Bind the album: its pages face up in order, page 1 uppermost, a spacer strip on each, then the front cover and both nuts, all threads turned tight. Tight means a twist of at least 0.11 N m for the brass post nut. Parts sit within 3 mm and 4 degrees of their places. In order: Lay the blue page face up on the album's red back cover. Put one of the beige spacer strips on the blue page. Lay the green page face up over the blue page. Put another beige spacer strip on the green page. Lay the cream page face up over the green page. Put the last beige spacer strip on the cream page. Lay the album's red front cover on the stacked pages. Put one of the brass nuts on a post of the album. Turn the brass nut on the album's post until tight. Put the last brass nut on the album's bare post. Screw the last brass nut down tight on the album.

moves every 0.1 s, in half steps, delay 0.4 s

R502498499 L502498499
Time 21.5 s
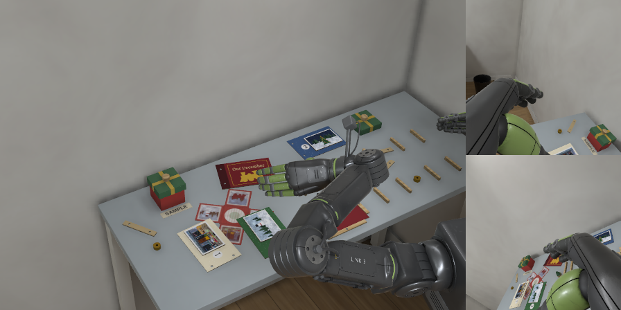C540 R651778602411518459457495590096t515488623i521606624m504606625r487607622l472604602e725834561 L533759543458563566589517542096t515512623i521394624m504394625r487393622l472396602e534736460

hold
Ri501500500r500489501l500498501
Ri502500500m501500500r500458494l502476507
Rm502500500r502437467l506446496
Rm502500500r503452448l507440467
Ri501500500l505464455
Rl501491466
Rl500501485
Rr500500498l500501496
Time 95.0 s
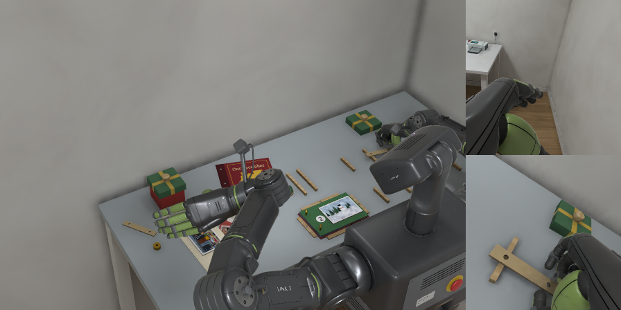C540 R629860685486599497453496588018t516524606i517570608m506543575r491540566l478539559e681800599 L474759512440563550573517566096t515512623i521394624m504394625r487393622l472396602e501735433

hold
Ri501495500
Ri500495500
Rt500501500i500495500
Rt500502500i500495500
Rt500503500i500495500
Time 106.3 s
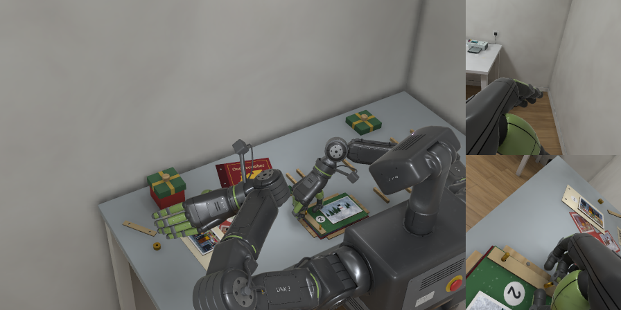C540 R558854605502600498416500446016t517525606i517569608m506544576r490540566l479540559e648807605 L474759512440563550573517566096t515512623i521394624m504394625r487393622l472396602e501735433

R502490499
hold
hold
hold
hold
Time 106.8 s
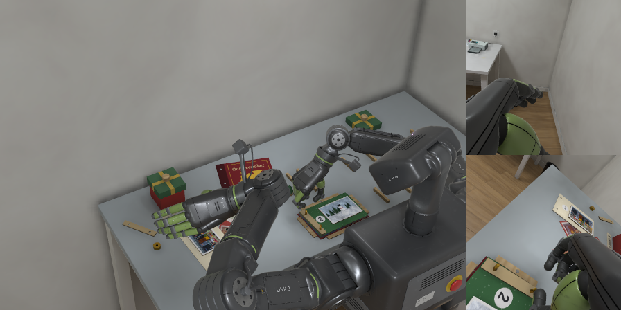C540 R558845605502600498416500446016t517525606i517569608m506544575r490540566l479540559e648803606 L474759512440563550573517567096t515512623i521394624m504394625r487393622l472396602e501735433

Rt500500501i500500501
Rt500496507i499506508m500500508
Rt501484515i499518515m499507527
Rt501474516i505530514m499534545
Rt498471509i506527507m499556539
Rt497479501i505515500m501553519
Ri503505499m501527503
Rm501511500
Rm501504500
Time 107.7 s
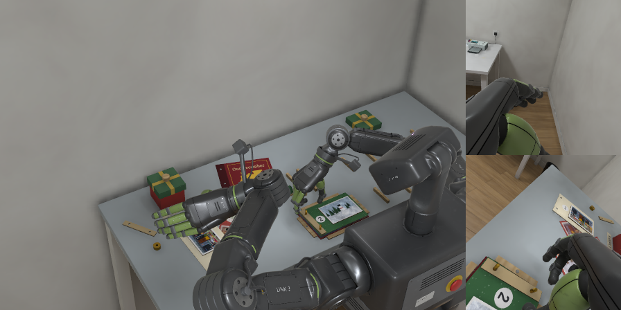C540 R558845605502600498416500446062t518503624i519596625m505564616r490540566l479540559e648803606 L474759512440563550573517566096t515512623i521394624m504394625r487393622l472396602e501735433

hold
hold
hold
hold
hold
hold
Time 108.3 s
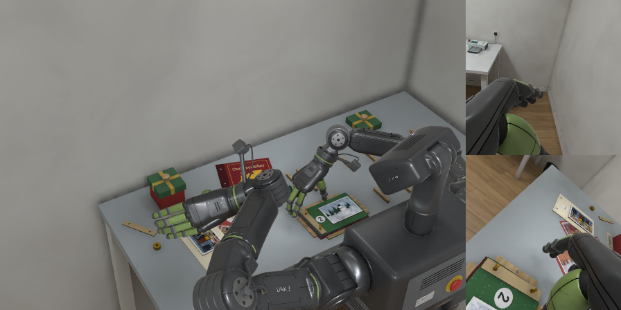C540 R558845605502600498416500446096t515488623i523605624m506606625r490540566l479540559e648803606 L474759512440563550573517567096t515512623i521394624m504394625r487393622l472396602e501735433

hold
R495494511507500506500t500510502i501493501m500493500
R487490523513500514500t500509502i500496501m500498500
R484490533517498520500t500518503i500495502m500494501r500500498l500500499
R481492538521498523500t500503500i500495500m500495500r499500500l500500501
R481492538521500523500i500496499m500496499
R482492534519500520500i500499499m500496499r500500501
R489494524515498515500t500505500i500499500m500497500l501500500
R495496511508498509500t500499500i500499500
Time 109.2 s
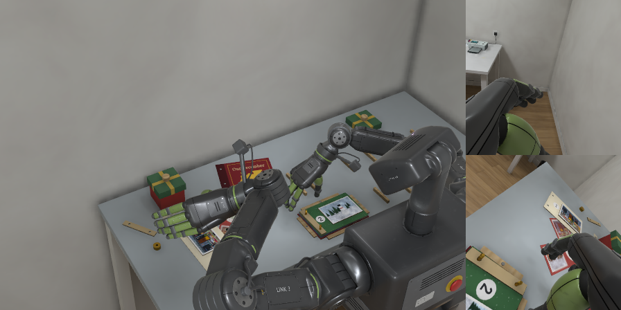C540 R553844612489599510417496445081t515503626i523598626m506599626r490540565l478540559e649804606 L474759512440563550573517566096t515512623i521394624m504394625r487393622l472396602e501735433

R499496504
hold
hold
B500501500
B500507500
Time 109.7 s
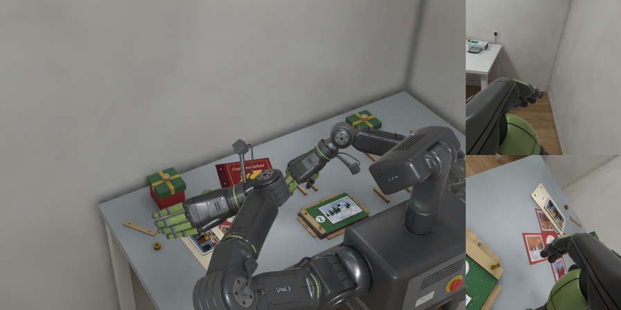C540 R550842618478595520418492444081t515499625i523595625m506595625r490540566l479540560e651805605 L474759512440563550573517566096t515512623i521394624m504394625r487393622l472396602e501735433

B500520500
B501533500
B501544499
B501550499
B501551499
B502548500
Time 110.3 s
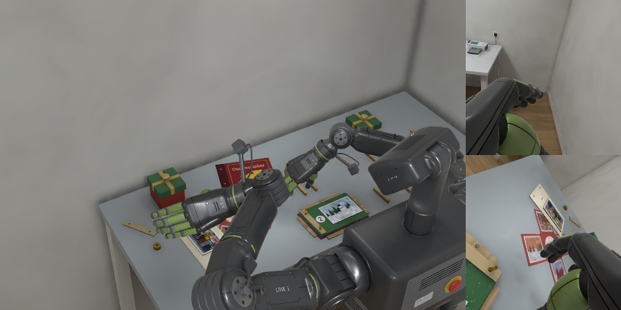C540 R546843616477595519418492444082t515498625i523595625m506595625r490540566l479540560e644805602 L471758510440562549573518566096t515512623i521394624m504394625r487393622l472396602e494736429

B501540500
B501529500
B500515500
hold
hold
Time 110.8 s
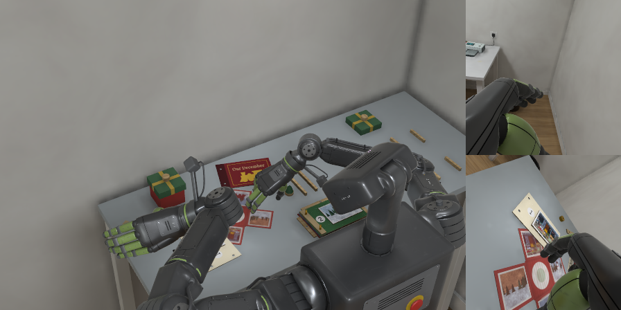C540 R522842602478595520418493444082t515498625i523595625m506595625r490540566l479540560e621805589 L445759496440563550573516566096t515512623i521394624m504394625r487393622l472396602e471735417

R504498501
hold
hold
hold
hold
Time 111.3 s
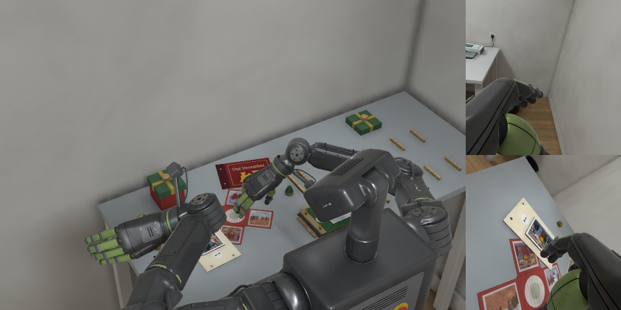C540 R518842600477595520418492444082t515498625i523595625m506595625r490540566l479540560e619805587 L442758495440563550573517566096t515512623i521394624m504394625r487393622l472396602e468735416

hold
hold
R488500490498500499500
R468502480497500497500
R447502468494500492500
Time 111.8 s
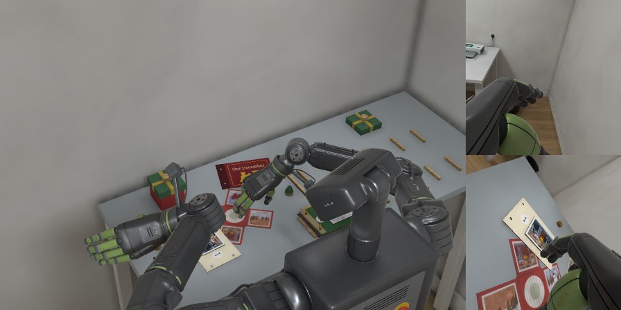C540 R517842600478595520418493444082t515498625i523595625m506595625r490540566l479540560e618805587 L441759494440563550573517566096t515512623i521394624m504394625r487393622l472396602e468736415

R431504459491500489500
R419504456489500488500
R419502456489500486500
R420500454488500484500
R424500455487500482500
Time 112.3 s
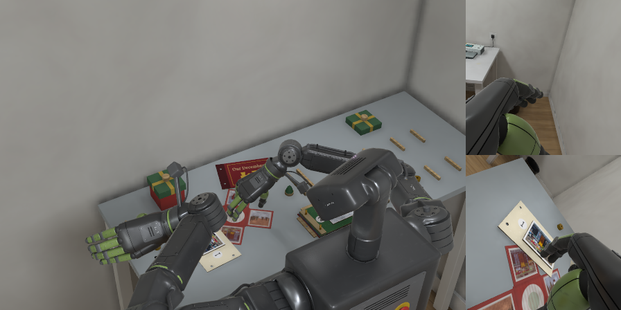C540 R509843595482597516417494444082t515498625i523595625m506595625r490540566l479540560e606805587 L441759494440563550573517566096t515512623i521394624m504394625r487393622l472396602e468735415

R442508464488502484500
R463514477492502491500
R484510491497500497500
hold
hold
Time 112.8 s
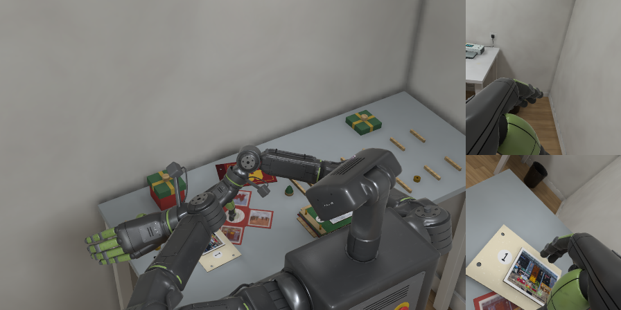C540 R487845582497600504417500444082t515498625i523595625m506595625r490540566l479540560e578801579 L441759494440563550573517566096t515512623i521394624m504394625r487393622l472396602e468735415

R502496499
R502500499
R502512501e500498500
R504524501499500502500
R504530501
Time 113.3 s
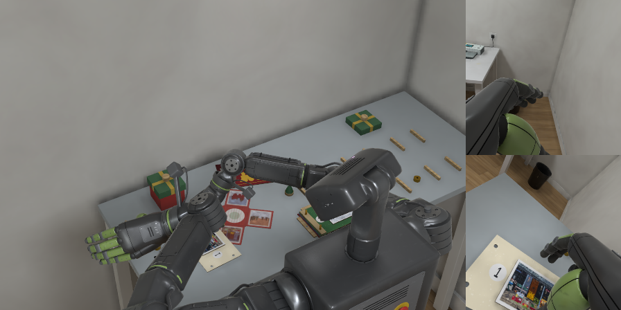C540 R484847580500600501417501445082t515498625i523595625m506595625r490540566l479540560e575801577 L441759494440563550573517566096t515512623i521394624m504394625r487393622l472396602e468735415

R504532501
R502520499499500502500
R502506499
hold
hold
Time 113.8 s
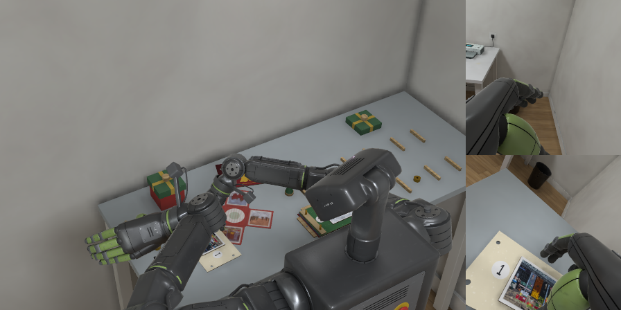C540 R484852581499600501417500445082t515498625i523595625m506595625r490540566l479540560e575803577 L441759494440563550573517566096t515512623i521394624m504394625r487393622l472396602e468735415

hold
hold
R504496501
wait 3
R502500499
R503504497
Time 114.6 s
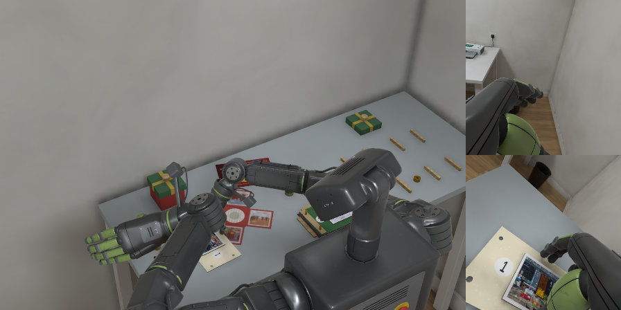C540 R484855581498600501417499445082t515498625i523595625m506595625r490540566l479540560e575804576 L441759494440563550573517566096t515512623i521394624m504394625r487393622l472396602e468735415

R503508497
R502506499
R502506499
R502504499
R502504499
R502504499
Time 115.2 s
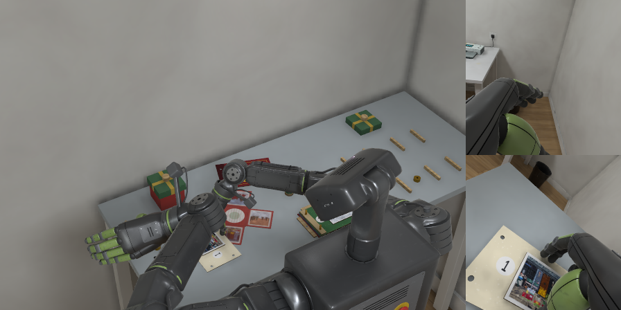C540 R484856581498600501417499445082t515498625i523595625m506595625r490540566l479540560e575805576 L441759494440563550573517566096t515512623i521394624m504394625r487393622l472396602e468735415

R502498499
Rt500501500m500501500
hold
hold
hold
hold
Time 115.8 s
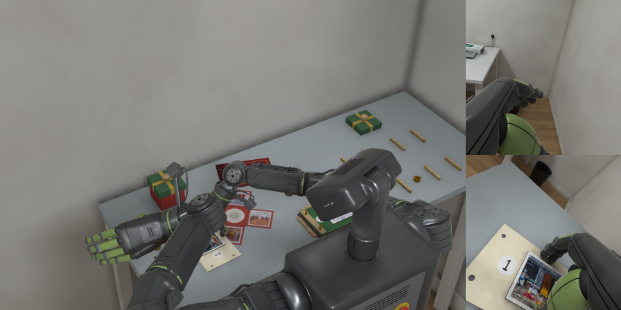C540 R484857581499600501417499445082t515498625i523595625m506595625r490540566l479540560e575805576 L441759494440563550573517566096t515512623i521394624m504394625r487393622l472396602e468735415

Rt500504500i500496500m500496500
Rt500505500i500495500m500495500
Rt500505500i500495500m500495500
R502500499t500505500i500494500m500495500
Rt500505500i500494500m500495500
Rt500505500i501500500m500495500
Ri500498500m500499500
Rt500508501i500496501m500498500r500500498l500500499
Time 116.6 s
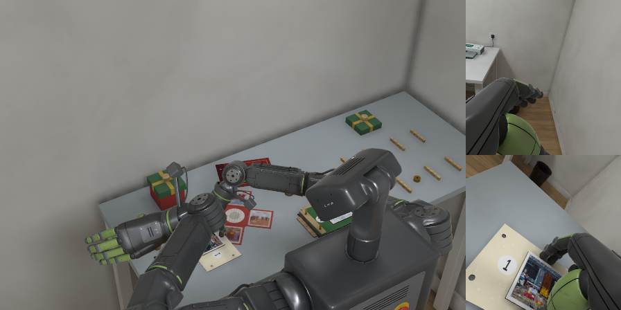C540 R484857581499600501417499445074t515502624i523590625m506591625r490540566l479540560e575805576 L441759494440563550573517566096t515512623i521394624m504394625r487393622l472396602e468735415

Rt500509500i499494500m500496499l500500498
Rr500500497l500500497
R502500501m500497500
Rt500508500i500496500m500496500
R502500499t500508500i500495500m500496500r500501499
Rt500509500m500495500l500500499
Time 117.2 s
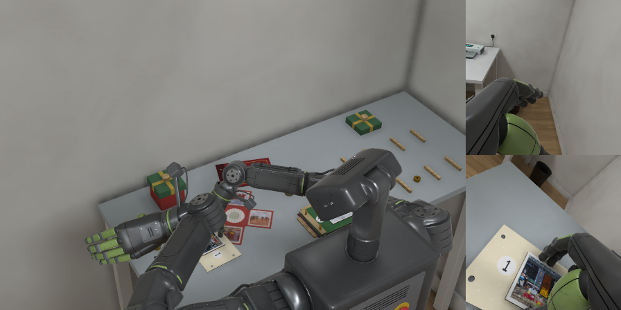C540 R484857580498600501417499445067t515505624i523587625m506587625r490540564l479540558e575805576 L441759494440563550573517566096t515512623i521394624m504394625r487393622l472396602e468735415

R502498501t501509500i500496500r500501499
R504500501t501508500m500495500r500500499
Rt501509500i500496500r500500498l500501499
Rt501511499i500495500m500494499
Rt501512499m500493499l500501499
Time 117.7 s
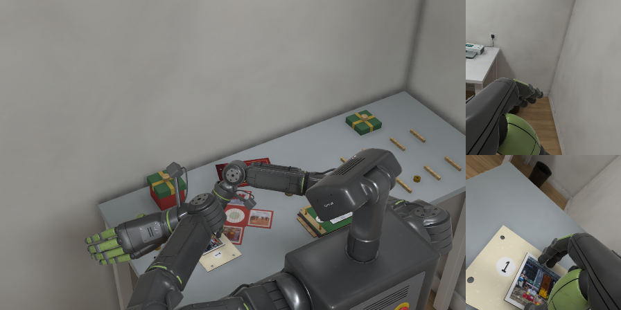C540 R484856580499600501417499445058t515511624i523582625m506585625r490541562l479540556e575805576 L441759494440563550573517566096t515512623i521394624m504394625r487393622l472396602e468735415

hold
Rt501514499i500493500m499492499r499501498l500500499
hold
Rt501516498i499492499m499491498l500500498
Rt501518498i499491499m500490498r500501499
R502498501
Rt502520497i500490499m500489498r500501499
R502494501t502521497r500500499l501501499
R502492499
R502488499
R502486499
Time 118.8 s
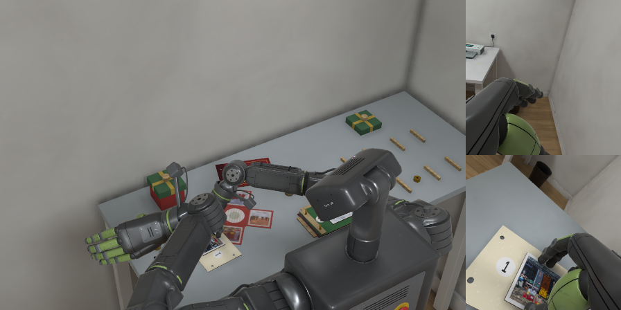C540 R484856580499600501417499445058t514511625i523582625m506585625r490543558l478541552e575805576 L441759494440563550573517566096t515512623i521394624m504394625r487393622l472396602e468735415

R502482501t502522497i499489499m499488498r500501499l500500499
R502478501
R502470499
R504462499500502500500
R517458505500508500500
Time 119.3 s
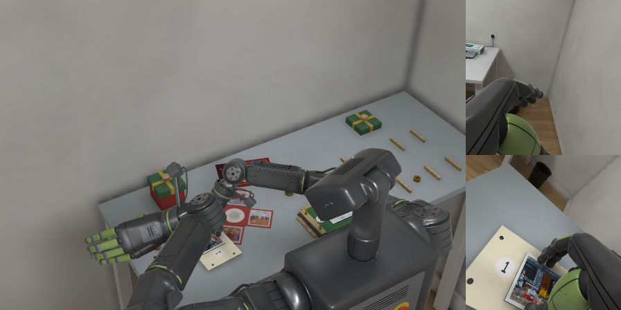C540 R484854581499600501417499445058t514511625i524582625m507585625r490543557l479542551e575804576 L441759494440563550573517566096t515512623i521394624m504394625r487393622l472396602e468735415

R534460512498514499500
R553472518500522500500
R567488519500530500500
R575498522498534499500e589504530
R575500522498534499500
